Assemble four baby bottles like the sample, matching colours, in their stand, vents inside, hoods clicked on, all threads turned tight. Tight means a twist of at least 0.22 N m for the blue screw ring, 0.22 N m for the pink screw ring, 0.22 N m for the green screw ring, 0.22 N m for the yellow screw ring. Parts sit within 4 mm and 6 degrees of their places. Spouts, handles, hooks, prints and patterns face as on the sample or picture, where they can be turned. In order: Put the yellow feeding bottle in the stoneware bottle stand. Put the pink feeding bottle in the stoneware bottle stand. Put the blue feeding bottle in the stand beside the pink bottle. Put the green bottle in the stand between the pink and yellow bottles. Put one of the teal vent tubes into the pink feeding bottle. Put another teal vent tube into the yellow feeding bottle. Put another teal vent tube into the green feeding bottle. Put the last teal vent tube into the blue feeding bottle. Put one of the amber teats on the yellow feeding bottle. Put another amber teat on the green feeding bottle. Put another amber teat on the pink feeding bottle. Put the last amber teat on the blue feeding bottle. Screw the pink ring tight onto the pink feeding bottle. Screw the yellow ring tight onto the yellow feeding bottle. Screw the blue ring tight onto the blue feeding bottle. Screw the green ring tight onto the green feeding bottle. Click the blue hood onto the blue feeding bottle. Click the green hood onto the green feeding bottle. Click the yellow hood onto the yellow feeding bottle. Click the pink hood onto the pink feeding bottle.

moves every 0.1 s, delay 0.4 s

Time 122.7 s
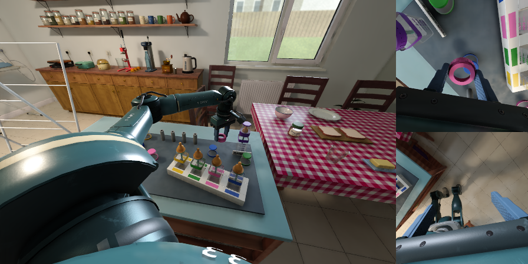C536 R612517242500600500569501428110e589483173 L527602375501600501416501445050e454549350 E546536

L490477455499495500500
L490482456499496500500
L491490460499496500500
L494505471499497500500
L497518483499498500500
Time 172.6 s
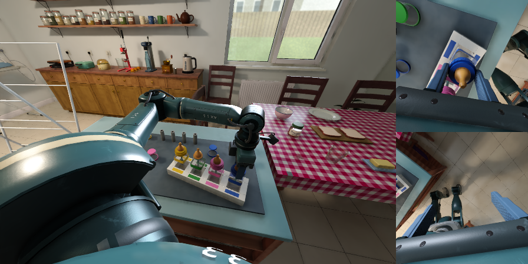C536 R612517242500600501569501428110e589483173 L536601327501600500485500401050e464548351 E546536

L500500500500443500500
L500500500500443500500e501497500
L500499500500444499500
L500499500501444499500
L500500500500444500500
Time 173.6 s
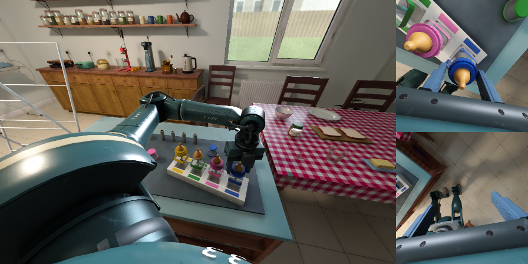C536 R612517242500600500569501428110e589483173 L536602327500600500596500526059e464550351 E546536

L500500500500443499500e499500500
L500500500500443499500
L500500500500444500500
L500500500500444500500
L500500500500444500500
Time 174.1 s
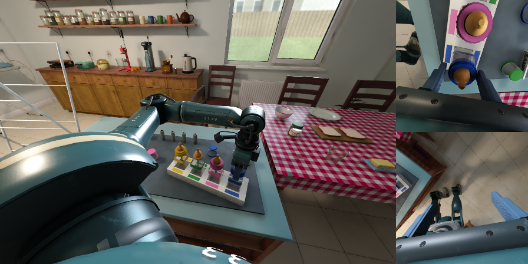C536 R612517242500600500569501428110e589483173 L536602327500600500525500597059e464551351 E546536

L500500500500444499500
L500500500500443499500e499499500
L500500500500450500487
L500500500500488500500
L500501500500528500500
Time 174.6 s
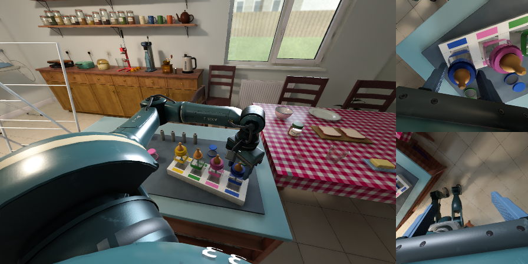C536 R612517242500600500569501428110e589483173 L536602327500600500430500571059e464552351 E546536

L500501500500548500500
L500501500500552501500
L500501500500552501495
L500501500500552500500
L500501500500552500500
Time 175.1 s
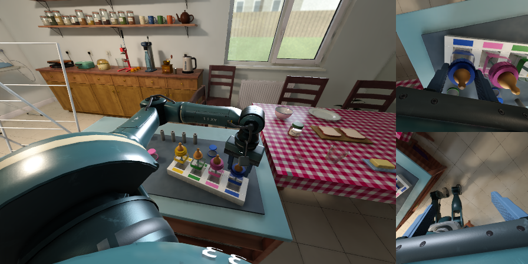C536 R612518242500600500569501428110e589483173 L536602327500600500428500570050e464552351 E546536

L500501500500552501500e499496501
L500501500500552501500
L500501500500552501500
L500501500500552501500
L500501499500552500500
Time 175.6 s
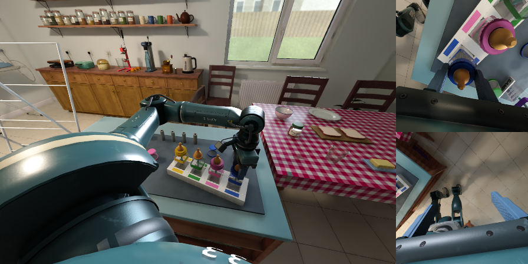C536 R612517242500600500569501428110e589483173 L536602327500600500516500599050e464551351 E546536

L500501499500552500500
L500501500500552501500
L500501500500552501500e499496501
L500502500500552501500
L499502499500552501500
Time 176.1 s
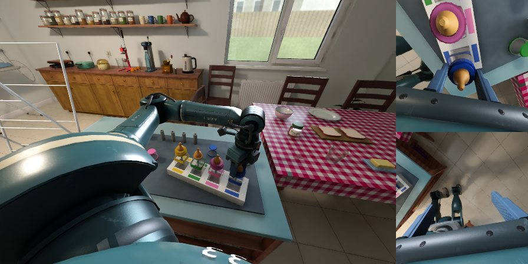C536 R612517242500600500569501428110e589483173 L536602327501600500585499552050e464550351 E546536

L499502500500552501500
L499502500500552501500
L500502500500552501500
L500502500500552501500
L500502500500551501500e501497500
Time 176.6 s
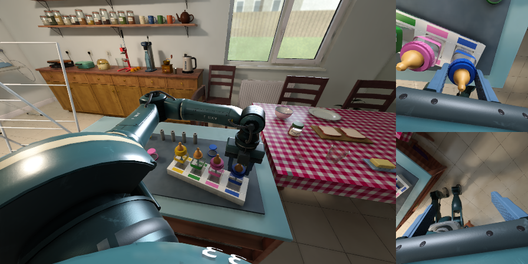C536 R612517242500600500569501428110e589483173 L536602327501600500587500452050e464549351 E546536

L499502500500551501500
L499502500500549501500
L499502500500531500500
hold
L500502500500502500500
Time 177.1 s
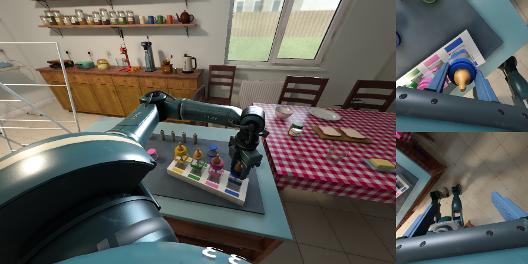C536 R612518242500600501569501428110e589483173 L536603327500600500511500401050e464549351 E546536

hold
hold
L499501500500476500510
L499501500500453500509
L500501500500443500500
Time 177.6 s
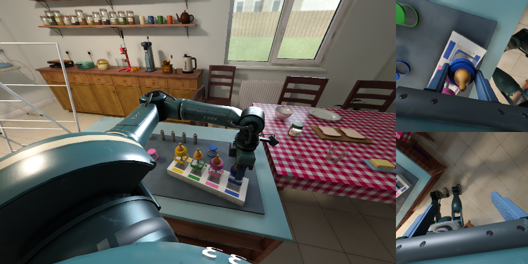C536 R612518242500600501569501428110e589483173 L536603327500600500483500401050e464548351 E546536

L501500500500443499500e500500500
L500500500500444499500
L500499501500444500500
L500499500500443500500
L500500500500443500500
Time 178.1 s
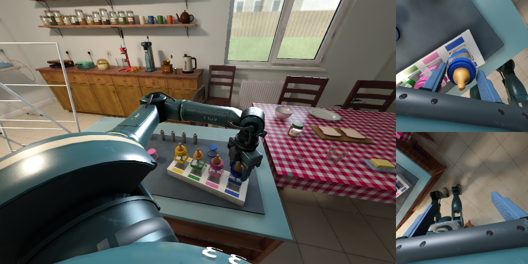C536 R612518242500600500569501428110e589483173 L536603327500600500555500416059e464549351 E546536

L500500500500444499500e499500500
L500500500500444499500
L500500500500444500500
L500500500500443500500
L500500500500443500500
